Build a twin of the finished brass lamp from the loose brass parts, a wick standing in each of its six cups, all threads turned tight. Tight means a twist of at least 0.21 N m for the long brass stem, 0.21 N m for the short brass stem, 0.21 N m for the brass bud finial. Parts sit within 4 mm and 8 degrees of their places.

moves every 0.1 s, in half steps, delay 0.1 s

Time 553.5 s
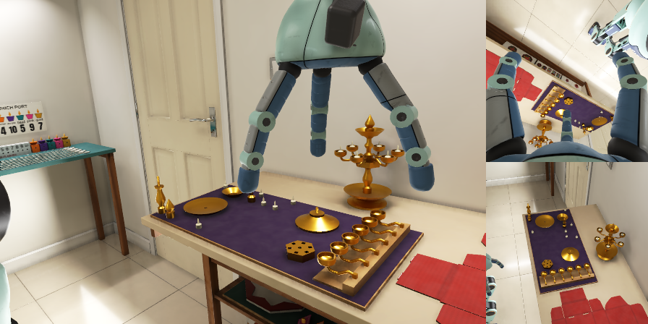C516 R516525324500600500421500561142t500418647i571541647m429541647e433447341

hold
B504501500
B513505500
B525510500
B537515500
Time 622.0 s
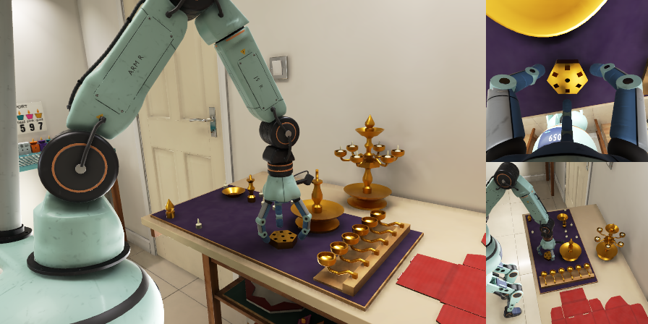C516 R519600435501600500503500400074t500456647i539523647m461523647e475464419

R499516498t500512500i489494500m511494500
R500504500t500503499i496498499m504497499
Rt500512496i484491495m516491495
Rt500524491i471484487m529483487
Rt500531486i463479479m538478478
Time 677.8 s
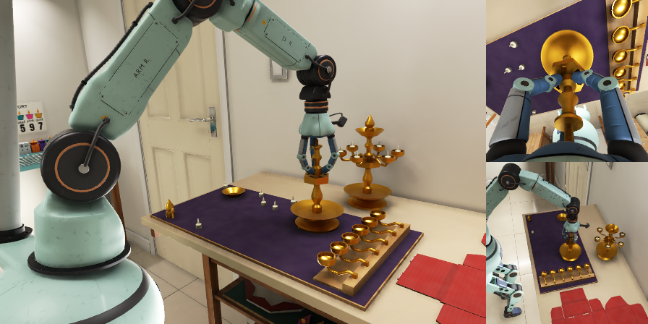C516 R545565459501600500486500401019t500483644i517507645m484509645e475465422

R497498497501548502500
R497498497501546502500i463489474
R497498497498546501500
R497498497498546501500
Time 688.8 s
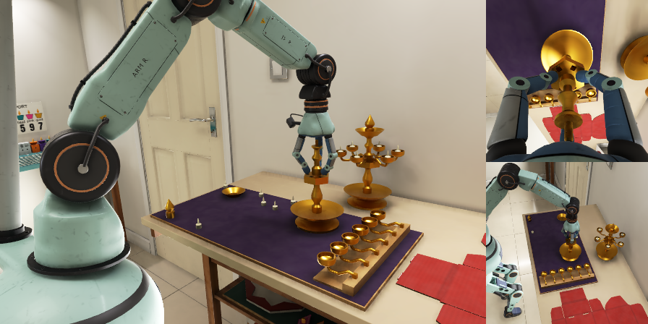C516 R545565458501600501599499515033t500475646i521512647m479512647e475465422

R500500500498502501500t500505500i496498500m504498500
R500500500498504501500
R500500500500510500500t500505500i495498500m504497500
R500500500500516500500t500505500i495498500m504497500
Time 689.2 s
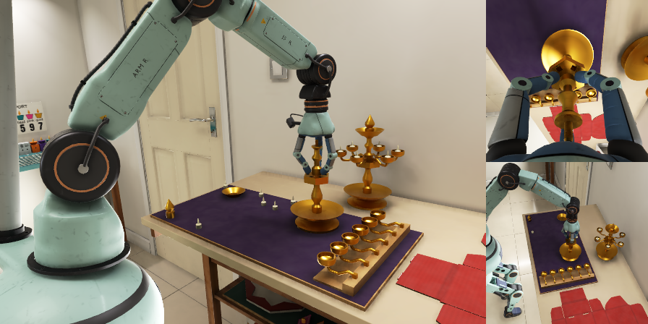C516 R545565458501600500599500513026t500480646i519510647m482511647e475465422

R500500500500528500500t500505500i499500500m501500500
R500500500500542500500t500501500i498499499m502499499
R500500500500548500500t500511494i484491491m515490491
R500502500500548500500t500521487i470484480m528482480
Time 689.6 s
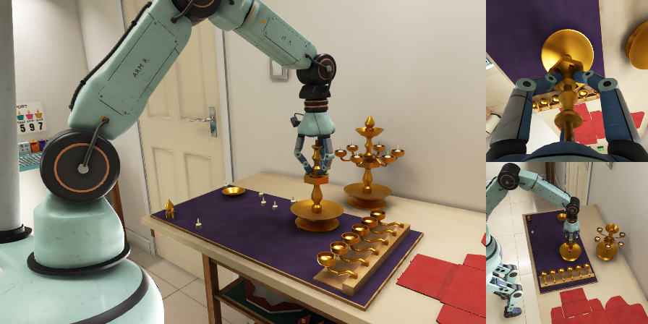C516 R544564458501600500599499488023t500482647i518510647m483511647e475465422

R500500500499548498500t500528481i463480470m535478471
R500498500499546498500t500527482i464481471m534479472
R500498500500546500500t500527483
R500498500500548500500
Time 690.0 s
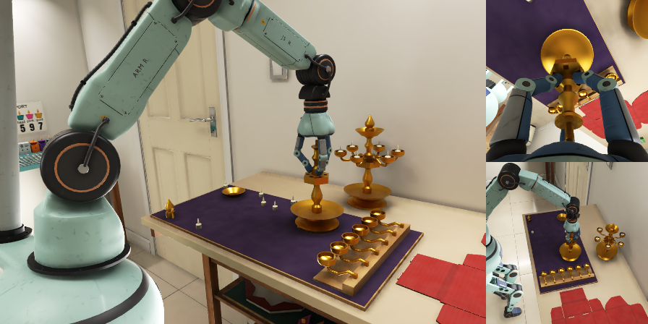C516 R545565458501600499588499453019t500484645i517508646m485510646e475465422

R500498500500548500500
R499498498500546500500
R499498498500546500500
R499498498500546500500
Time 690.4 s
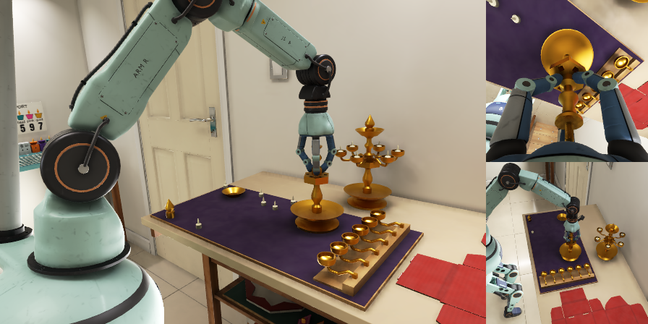C516 R545565458501600499566499425019t500484645i517508646m485510646e475465422

R499498498500548500500
R499498498500548500500i463482471m532479473
R499498498500546500500
R499498498500546500500
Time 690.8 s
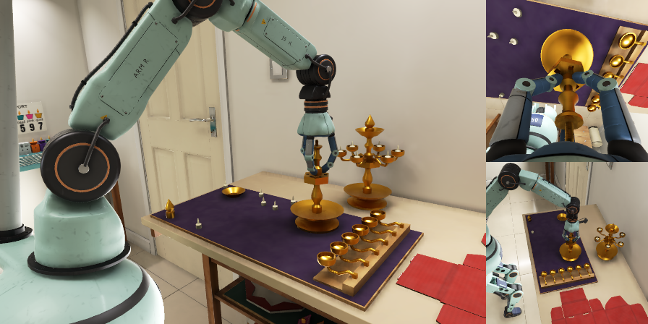C516 R545565458501600499535499406019t500484645i517508646m485510646e475465422

R499498498500548500500
R499498498500548500500
R498498496500548500500
R498498496500548500500
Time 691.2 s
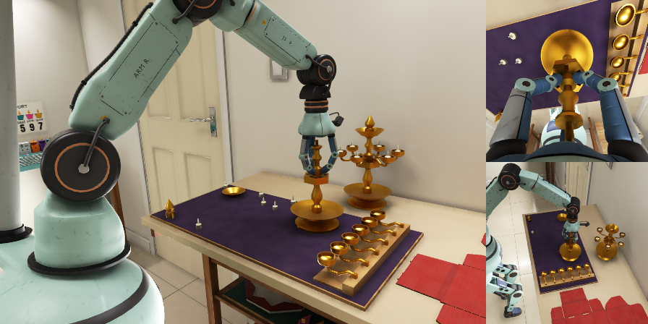C516 R545565458500600499500499400019t500484645i517508646m485510646e476465422

R498498496500546500500
R498498496500546500500
R498498496500548500500
R497498497500546500500
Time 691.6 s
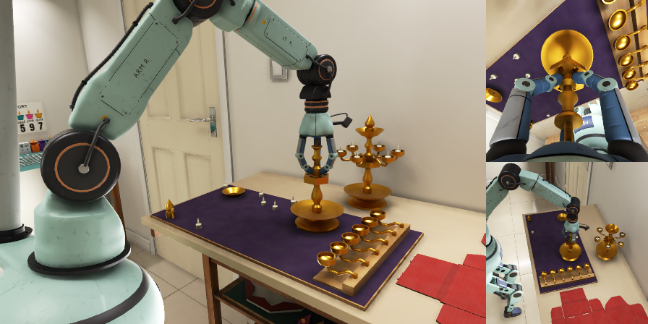C516 R545565458500600499464500407019t500483645i516508646m485509646e476465422

R497498497500546500500i463483471
R497498497500548500500
R497498497501548502500
R497498497501544502500
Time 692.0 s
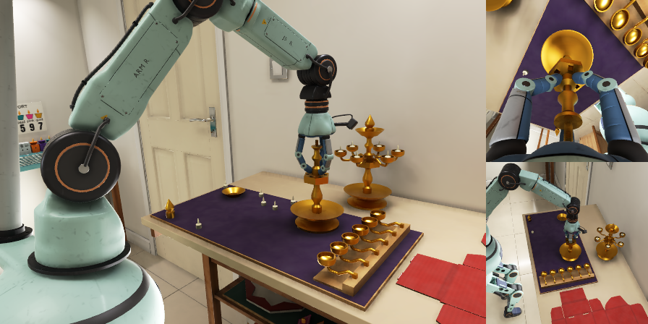C516 R545565458500600500433500426019t500483645i516509646m484509646e476465422

R497498497500526500500
hold
hold
R499500498500500500500
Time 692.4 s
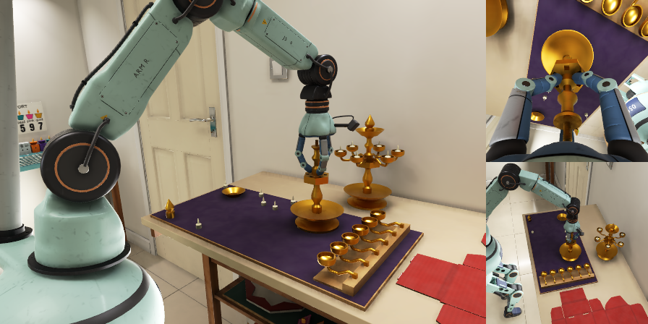C516 R545565458500600500422500438019t500483645i516509646m484508646e476465422

hold
hold
hold
R500500500500500500500
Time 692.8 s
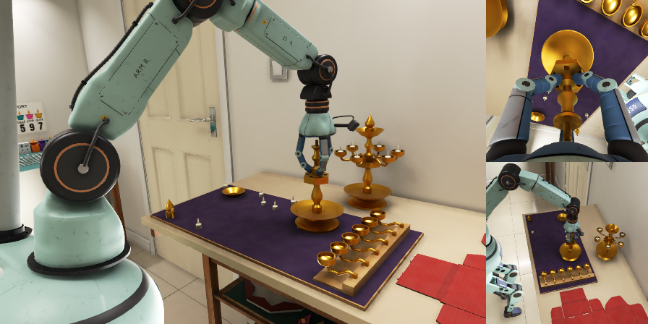C516 R545565458500600500422500438019t500483645i515509646m484508646e476465422

hold
hold
hold
Rt500526484i466482474m533482475
R497498499500498500500t500513494i482490490m518490491
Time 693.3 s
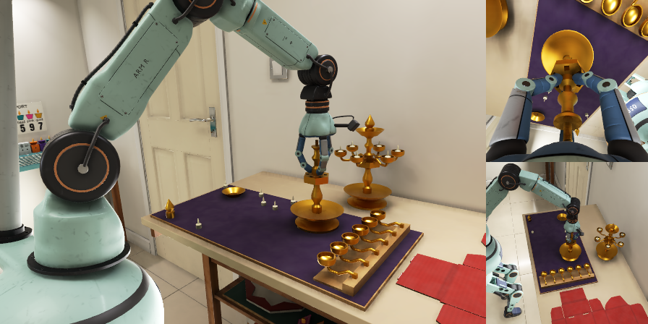C516 R545565458500600500422500438019t500484645i515510646m484508646e476466422

R496498500498494501500t500499500i500500501m500500501
R496498500498490501500t500498500i502501500m498501500
R497498499500478500500t500497499i503503499m497503499
R497500499500444500500t500497499i503502499m497503499
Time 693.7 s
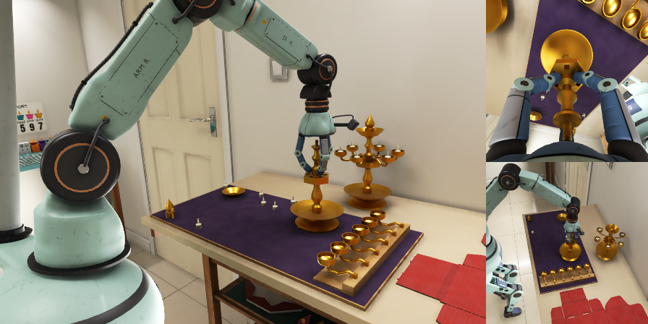C516 R545565458500600499428500431025t500479646i518511646m481509646e476465422

R498500501500408500500i502502500
R500500500500394500500
R500500500500390500500i502501500
R500500500500390500500t500498501m499501501
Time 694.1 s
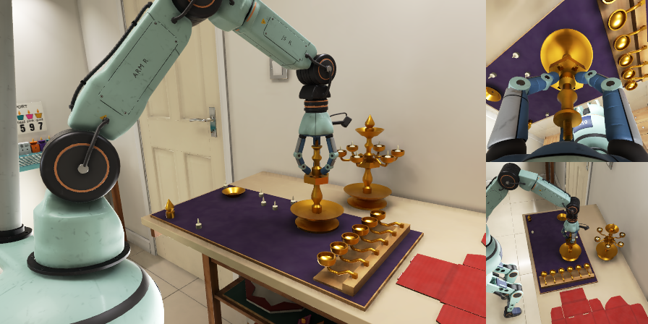C516 R545565458501600499495499400030t500477645i520512646m479511646e475465422

R500498500500390500500i502500500
R500498500500390500500t500498501
R500500500500390500500
R500500500500388500500
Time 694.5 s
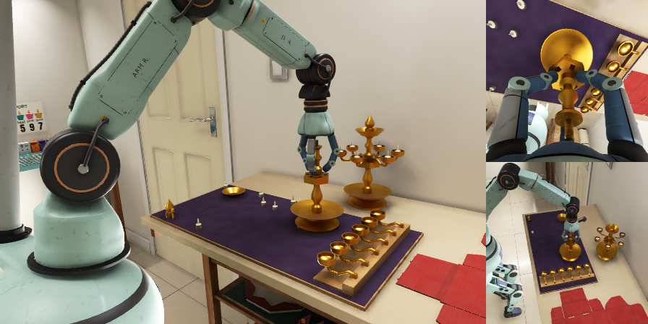C516 R545564458501600500571499430033t500475646i521512646m478512647e475465422

R500500500500390500500
R500500500498390501500
R500500500498398501500
R500500500500436500500
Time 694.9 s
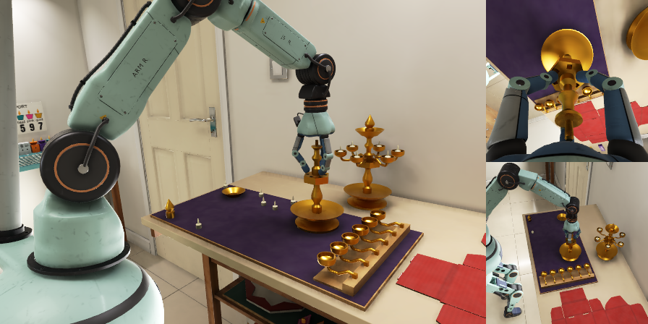C516 R545564458501600500600499504034t500475646i521512646m478512647e475465422

R500500500500478500500
hold
hold
R500500500500502500500t500505500i497498500m505498500
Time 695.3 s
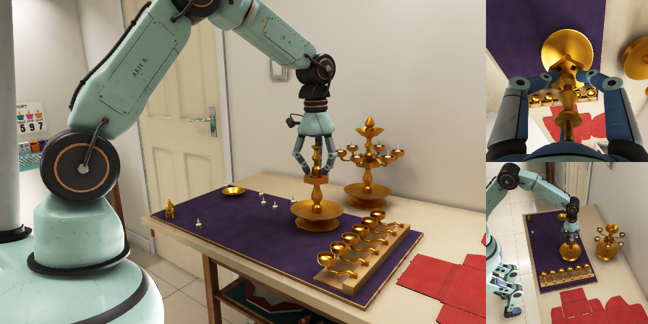C516 R545564458501600500599499514034t500475646i521512646m478512647e475465422

R500500500500504500500
R500500500500510500500t500505500i496498500m505498500
R500500500500516500500t500505500i496498500m505497500
R500500500500528500500t500505500m501499499
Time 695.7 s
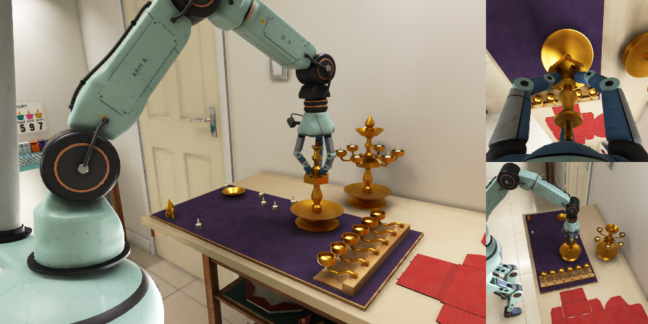C516 R545564458501600500600499507024t500481647i518510646m482511647e475465422

R500500500500540500500t500501500i499500500m502498499
R500500500500546500500t500511494i485492492m516490491
R500502500500548500500t500521488i473485482m528483481
R500500500500548500500
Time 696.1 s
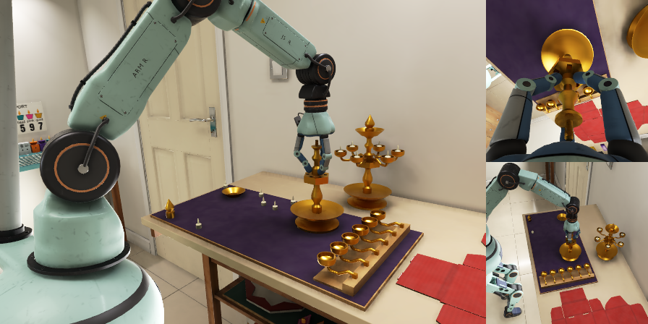C516 R545565458501600499597499474020t500483646i517509646m485510646e475465422

R500500500502548499500
R500500500502546499500i474487483
R500498500500546500500m525484483
R500498500500546500500
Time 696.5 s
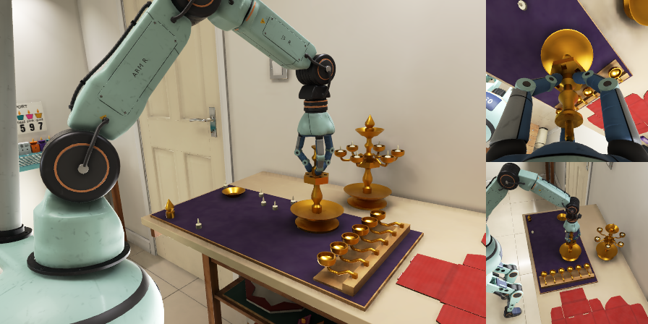C516 R545565458501600500581499441020t500483646i517509646m485510646e475465422

R500498500500546500500
R500498500500546500500
R500498500500546500500
R499498498500548500500
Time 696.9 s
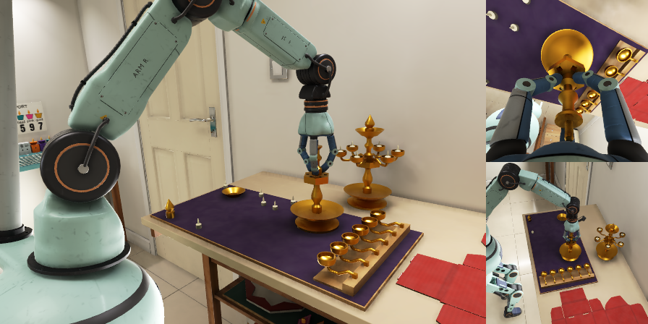C516 R545565458501600499555499417020t500483646i517509646m485510646e475465422

R499498498500548500500
R499498498500546500500t500521488i472487482m526483482
R499498498500546500500t500524486i469485478m529481478
R499498498500548500500t500526483i466484474m531479474
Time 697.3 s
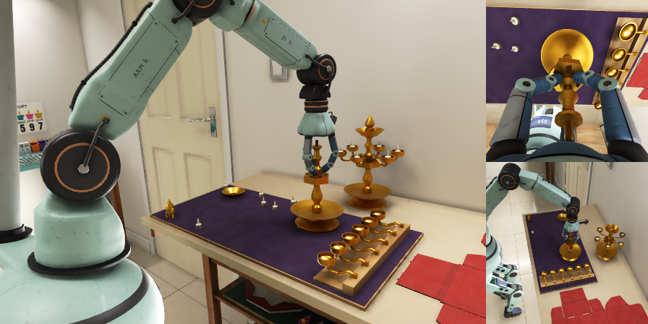C516 R545565458500600499522499403020t500483646i517508646m485510646e475465422

R499498498500546500500t500528482i464483473m532478473
R499498498500546500500
R499498498500546500500
R499498498500546500500
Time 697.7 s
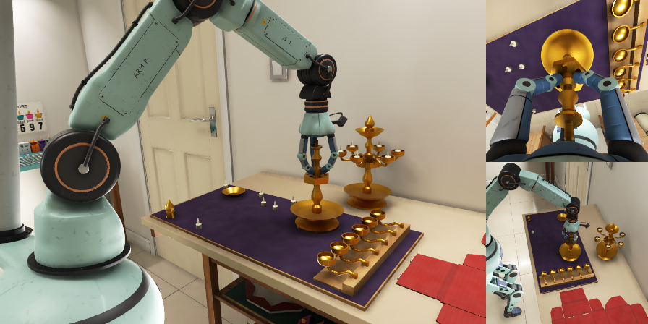C516 R545565458500600500487500401019t500484646i517508646m485510646e476465422

R499498498500548500500
R499498498500548500500
R498498496500544500500
R500500500500500500500
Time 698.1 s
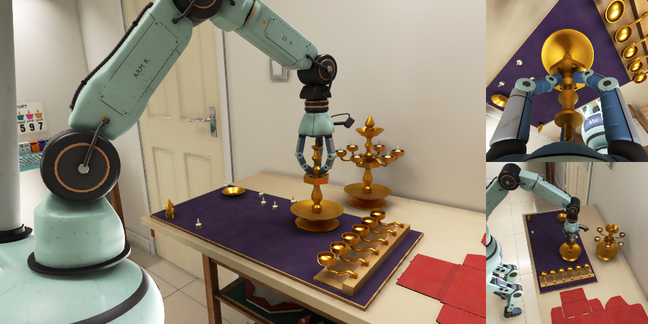C516 R545565459500600500454500411019t500483646i518507646m487511646e476465422

Ri463486472m530477473
hold
hold
hold
R499500498500502500500
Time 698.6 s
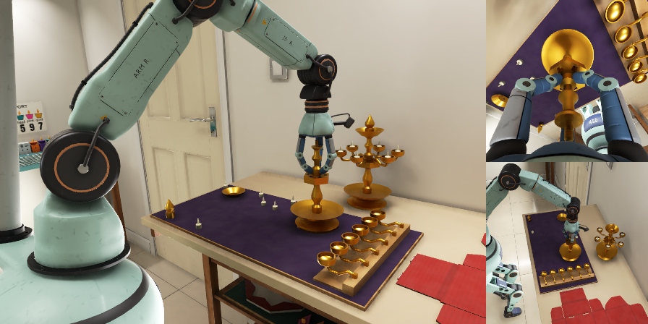C516 R545565459500600500461500408019t500484646i517508646m486510646e476466422

R499500498500516500500
R499498498500530500500
R499498498500534500500t501527482i463486472m530476473
R499500498500532500500
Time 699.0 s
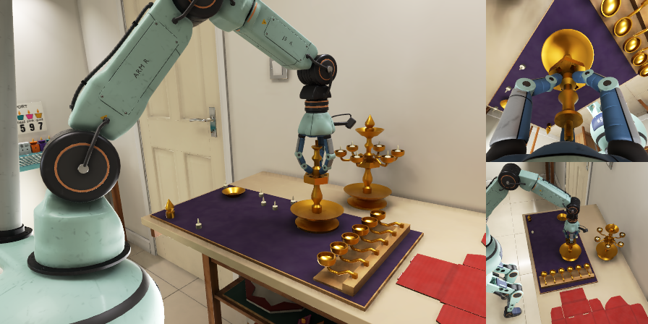C516 R545565459500600500446500416019t500483646i518507645m487511646e476465422

R499500498500522500500
hold
Rt501527483i462488473m528474474
hold
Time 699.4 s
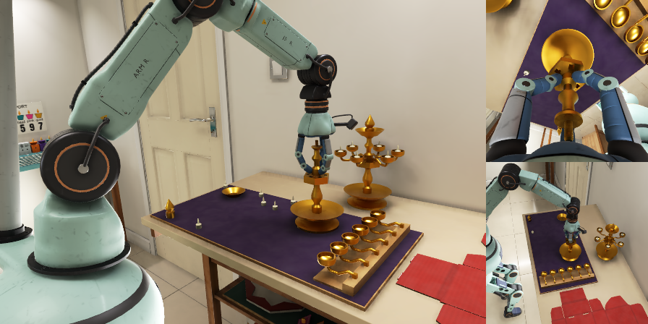C516 R545565459500600500438500421019t500483646i518507645m487511646e476465422

Rt501521488i470487481m524482483
R499498498500504500500t500508496i488497495m508492495
Rt500499500i501500500m499500500
Rt500497500i502502500m497502500
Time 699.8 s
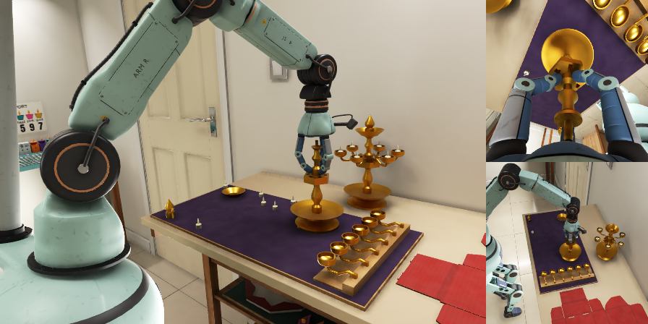C516 R545565458500600500438500422022t500481646i520507646m486511646e476465422

Rt500496500i503503500m496502500
R500498500t500487500i510510500m486506500
R500494500t500486500m487505500
R501474502t500491500i506506500m491503500
